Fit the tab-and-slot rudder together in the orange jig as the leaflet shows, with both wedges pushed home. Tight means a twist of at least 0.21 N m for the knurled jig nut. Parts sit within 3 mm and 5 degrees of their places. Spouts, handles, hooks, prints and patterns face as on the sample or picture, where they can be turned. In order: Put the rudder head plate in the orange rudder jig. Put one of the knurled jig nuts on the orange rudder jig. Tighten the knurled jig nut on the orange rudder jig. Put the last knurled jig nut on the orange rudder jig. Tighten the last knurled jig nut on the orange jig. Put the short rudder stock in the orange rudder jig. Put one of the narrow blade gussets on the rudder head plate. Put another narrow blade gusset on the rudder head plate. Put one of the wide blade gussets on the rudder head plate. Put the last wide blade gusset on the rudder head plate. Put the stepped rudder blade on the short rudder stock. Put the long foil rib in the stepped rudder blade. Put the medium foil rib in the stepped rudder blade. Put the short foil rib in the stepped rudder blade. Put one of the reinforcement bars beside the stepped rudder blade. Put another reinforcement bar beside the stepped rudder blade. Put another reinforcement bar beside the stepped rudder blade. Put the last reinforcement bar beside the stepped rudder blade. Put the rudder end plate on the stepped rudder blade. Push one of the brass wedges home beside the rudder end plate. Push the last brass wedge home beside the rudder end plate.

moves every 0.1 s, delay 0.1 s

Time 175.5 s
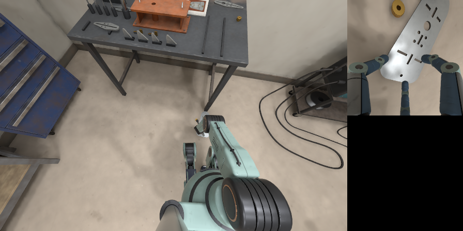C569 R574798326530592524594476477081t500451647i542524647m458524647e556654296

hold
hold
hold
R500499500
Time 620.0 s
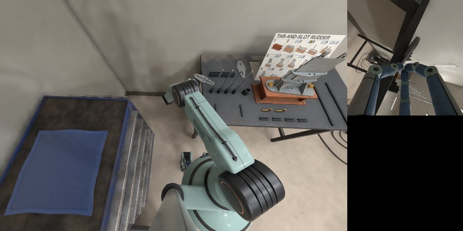C569 R543685388583500556500400500005t500486644i507504643m492504643e514609316

hold
hold
Rt500499500
Rm499501500
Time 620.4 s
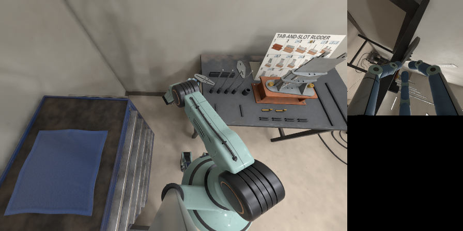C569 R543685388583500556500400500019t500483647i515509647m485508647e514609316

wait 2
R505501504502500497500
R510502508503501494500
R514503511503501495500
R515501511502500496500
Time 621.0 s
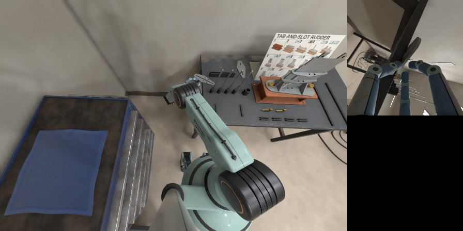C569 R546685390583494555495400497019t500483646i515509647m485509647e516613316

R515500510
R512499508501500499500
R507499504
R502500501
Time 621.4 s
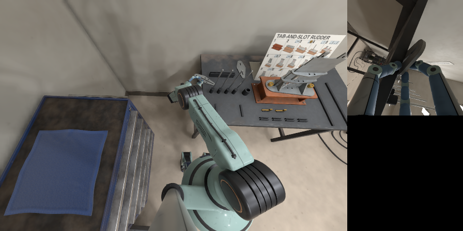C569 R552685394583491555492400495019t500483646i515509647m485509647e520618317

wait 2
Rt500505500i496497500m504497500
hold
Rt500505500i495497500m504497500
Rt500505500i495497500m505497500
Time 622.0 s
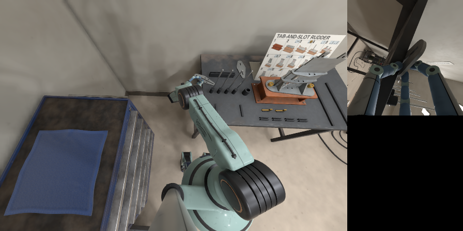C569 R552685395583491555492400495014t500486647i513508647m487508647e520618317

Rt500509496i487493493m513493493
Rt500518489i477486483m523486483
Rt500522485i474483477m526484477
Rt500519487i480486482m520486482
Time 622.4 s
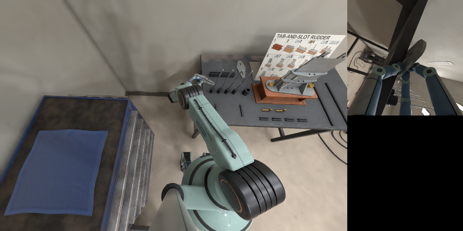C569 R552685395583491555492400495003t500489646i506506645m494506645e520618317

Rt500521486i478485480m522485480
Rt500522485i477484479m523484479
Ri476484478
Rm524484479
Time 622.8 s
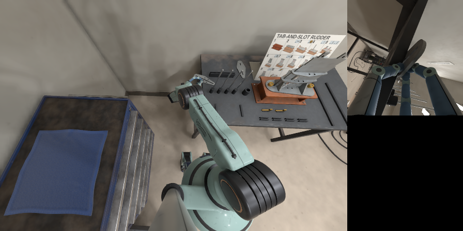C569 R552685395583491555493400495001t500489645i505506644m495506644e520618317

hold
R500497500
R500492500500500499500
R500486500501500498500
R500482500
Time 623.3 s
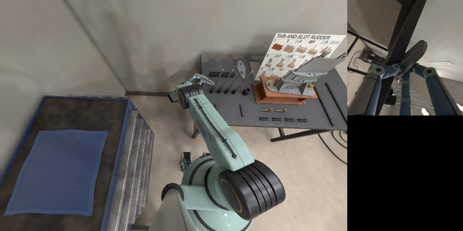C569 R552683394583490555492400495001t500489645i505506644m495505644e520616317

R500483500501499499500
R500486501501500498500
R500492500
R500497500501500499500
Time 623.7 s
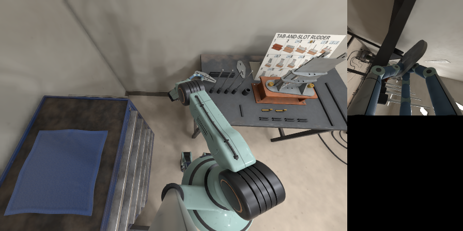C569 R552677395583488555490401494001t500489645i505506644m495505644e520610318

hold
hold
hold
R503491499
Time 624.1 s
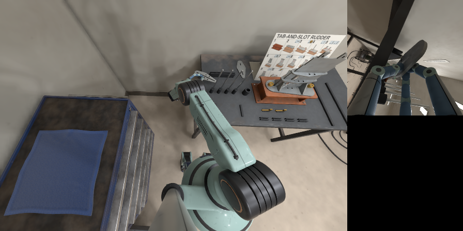C569 R552677395582488555490401493001t500489645i505506644m495505644e520610318

R507482498500499500500
R511469496500498500500
R514460495500497500500
R517454495500497500500
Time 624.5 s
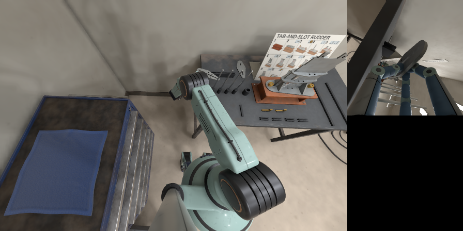C569 R555667394581488558490401493001t500489645i505506644m495505644e522600320

R518453495500497499500
R517452495500497499500
R517452495500497499500
R518452495500497500500
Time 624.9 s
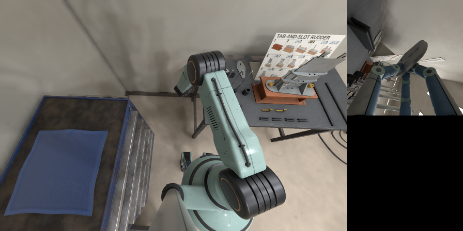C569 R562647392578488562490401493001t500489645i505506644m495505644e527577320

R518453495500497500500
R518452495501497499500
R517452495501497499500
R517452495500497500500
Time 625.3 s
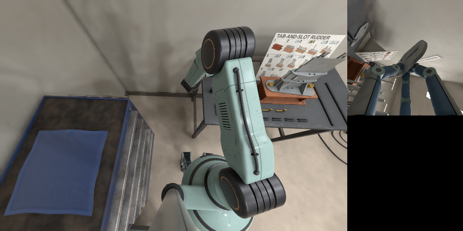C569 R570626390574488566491401493001t500489645i505506644m495505644e534556315

R517452495500497500500
R517453495500497499500
R517453495500497499500
R520453494501496500500
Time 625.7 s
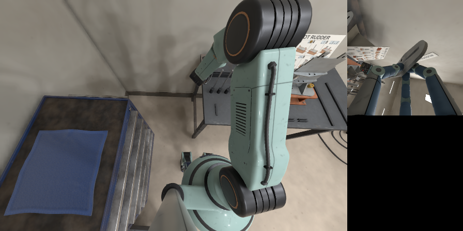C569 R577606388571489570491401493001t500489645i505506644m495505644e542538305

R524457493501496500500
R532463491500496499500
R539470489500496499500
R543481488500496500500
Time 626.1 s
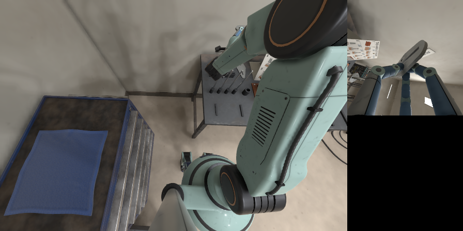C569 R589588385566488574491401492001t500489645i505506644m495505644e550524292

R546490487500497500500
R549496486500497500500
R549498486500497500500
R549499486500497500500
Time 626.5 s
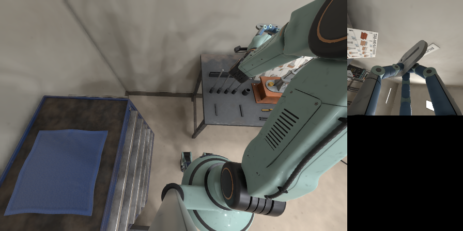C569 R610584379562489578492401492001t500489645i505506644m495505644e560518284

R548500487500496500500
R548499487500496500500
R549499486500497500500
R549500486500497499500
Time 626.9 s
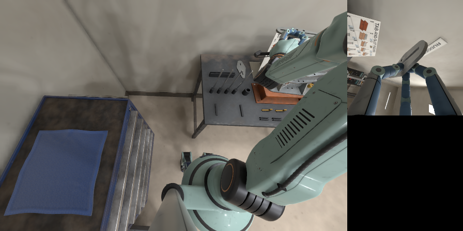C569 R631584374557490581493401492001t500489645i505506644m495505644e570518281

R549501486500497499500
R549502486500497500500
R548503487500497500500
R548504487500497500500
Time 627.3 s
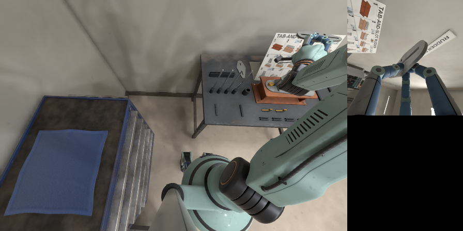C569 R652585368553490584493401492001t500489645i505506644m495505644e582520279

R548506487500497500500
R548507487500496500500
R545508487500497500500
R539508488500498499500
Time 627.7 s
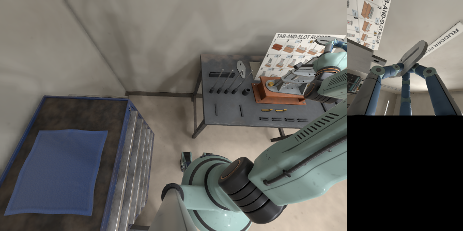C569 R673589363548490587494400492001t500489645i505506644m495505644e595526278

R532507491500498499500
R519508495
R506509498
R500506499
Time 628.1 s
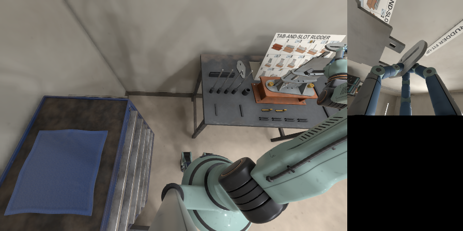C569 R684593360546490588494400492001t500489645i505506644m495505644e605532277

hold
hold
hold
R499502501500499500500
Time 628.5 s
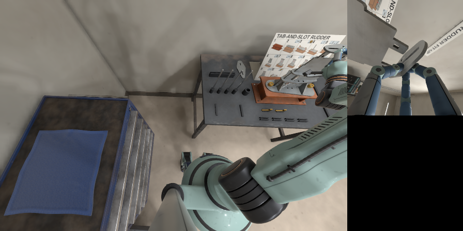C569 R684594359546490588493401492001t500489645i505506644m495505644e606533277

R498505502
R498506502501499499500
R498505502501499499500
hold
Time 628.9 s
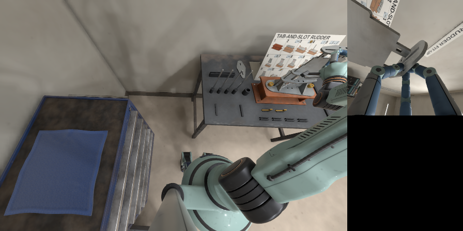C569 R684596360545490589493401492001t500489645i505506644m495505644e607534278

hold
hold
R500501499
R500503499
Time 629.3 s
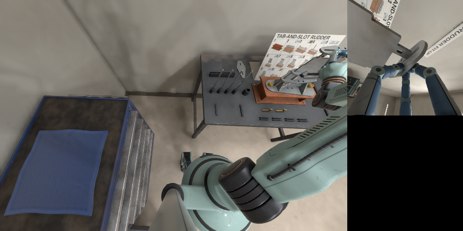C569 R683596360544490589493401492001t500489645i505506644m495505644e607535279

R500503499
R500503499
R499502499
R499502500
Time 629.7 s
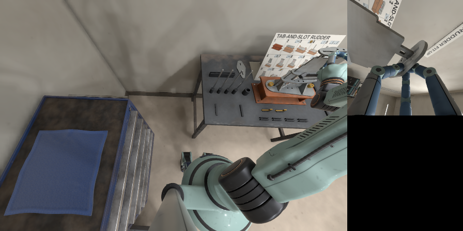C569 R683598360544490589493401492001t500489645i505506644m495505644e608535279

hold
hold
hold
R501504500499500499500
R501510500498500499500
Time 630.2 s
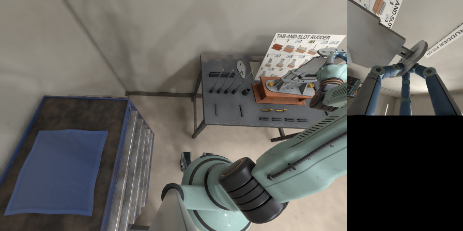C569 R683599360544490589493401492001t500489645i505506644m495505644e608536279

R500511500
R500509500499500500500
hold
hold
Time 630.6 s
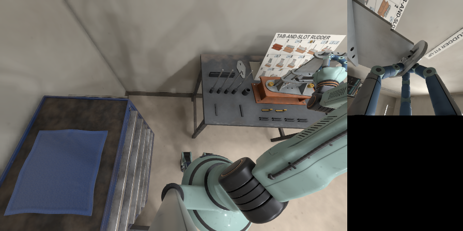C569 R683603360544492589493400494001t500489645i505506644m495505644e610538280

hold
hold
R500502500
R499505500
R499505500
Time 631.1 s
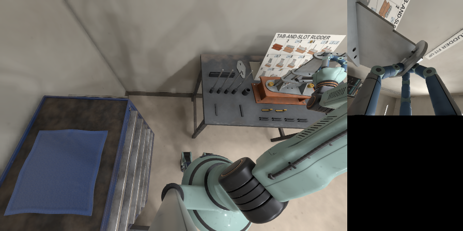C569 R684604360544492589493400495001t500489645i505506644m495505644e610538280

R500504500
R500504500
R500503499
hold
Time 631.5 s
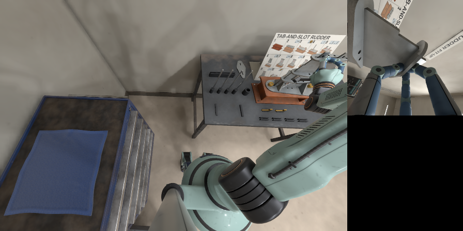C569 R683606360544492589493400495001t500489645i505506644m495505644e611540281

R500500500
hold
hold
R500504500500500500500
R500510500
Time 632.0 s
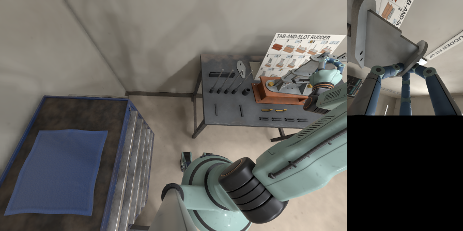C569 R683607360544492589493400495001t500489645i505506644m495505644e611540281

R500513500
R500513500
R499512500500500500500
R499510500
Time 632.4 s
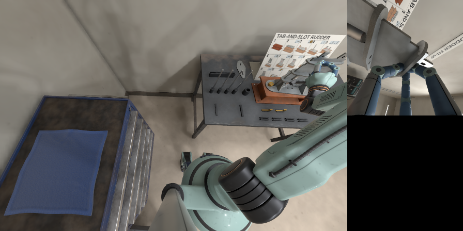C569 R684612360544492589493400495001t500489645i505506644m495505644e613544282

R500508500
R500506500
R500503500
R500503500
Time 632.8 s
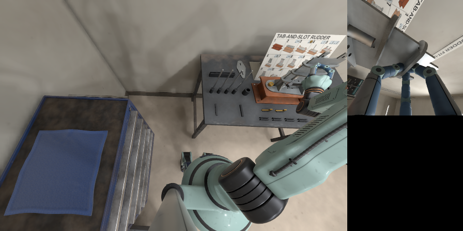C569 R683616360544492589493400495001t500489645i505506644m495505644e614546283

hold
hold
hold
Rt500512494i487491491m513491491
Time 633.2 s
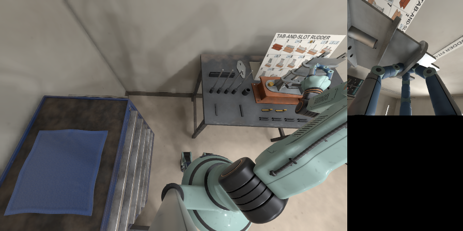C569 R684616360544492589493400495001t500489645i505506644m495505644e615547284

Rt500499500i499500500m501500500
Rt500498500i502501500m498501500
Rt500497500i503501500m497501500
R500501500
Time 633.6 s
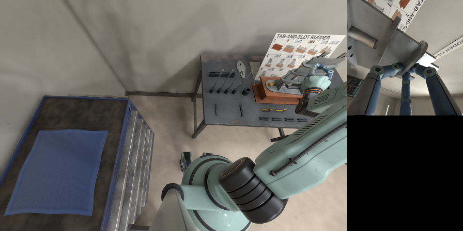C569 R683616360544492589493400495005t500487646i506507645m493507645e615547284

hold
hold
Rt500501500
hold
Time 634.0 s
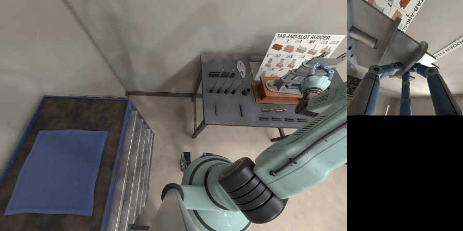C569 R683617360544492589493400495008t500486645i508508644m491507644e615547284

Ri501500499
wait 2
R495501491i500499500
R490501481t500495500i506502501m494503500
R488502475499501502500t500490500i513505502m489505501
R487501475497502504500t500490501i514505502m489505502
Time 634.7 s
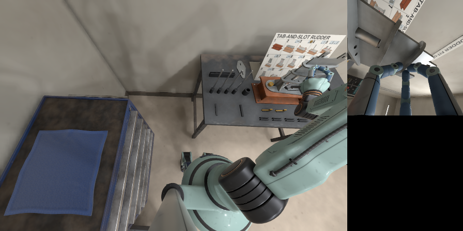C569 R681617356544492589493400495010t500485646i509508644m490507644e615545282

R489501482494504508500t500493501i509503502
R491500488492506512500m495502501
R491500491491508516500
R490500490490509517500t500499500
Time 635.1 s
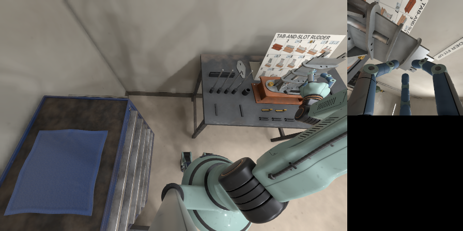C569 R677618348550505587504400503033t500476646i522513646m480512646e609537279

R490500489490510517500
R490500488491511517500
R490500489491511517500
R490500490492511517500
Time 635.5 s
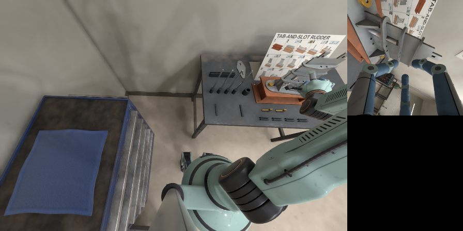C569 R673619343558530576531406514035t500475646i522513646m478513646e597524275

R490500489493512517500
R490500489494512516500
R490500489494513516500
R491500490494513517500
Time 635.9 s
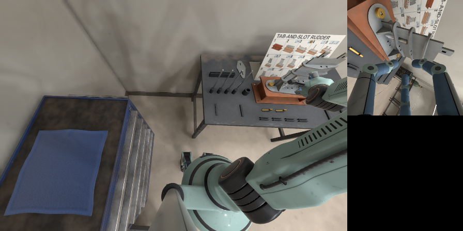C569 R669619338559552562555418516035t500475646i522513646m478513646e587517270

R491501490495513517500
R492501489495514516500
R492501489495515516500
R491500490495515517500
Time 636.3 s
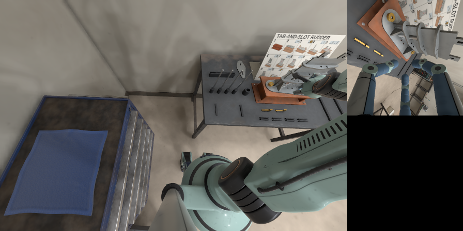C569 R665620332555570545576435508035t500475646i522513646m478513646e581513268

R491500490495515517500
R491501490496515517500
R491501489495516517500
R492501489495516518500
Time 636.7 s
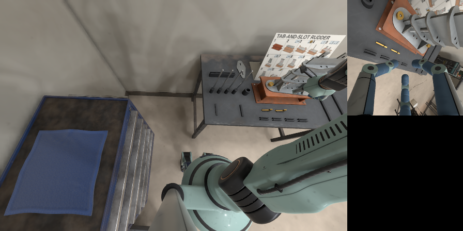C569 R661621327544585528590456493035t500475646i522513646m478513646e580513267

R492501489495516518500
R492502489494517518500
R492502490494517518500
R493501490494517518500
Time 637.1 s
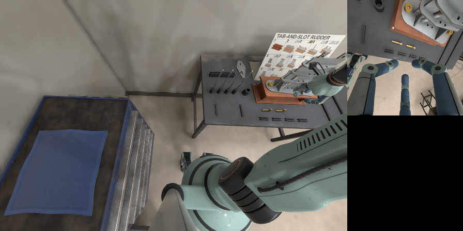C569 R656621322525596512594479472035t500475646i522513646m478513646e583514269

R493502489493517519500
R493502489493516519500
R493502490493515518500
R494501491493513517500
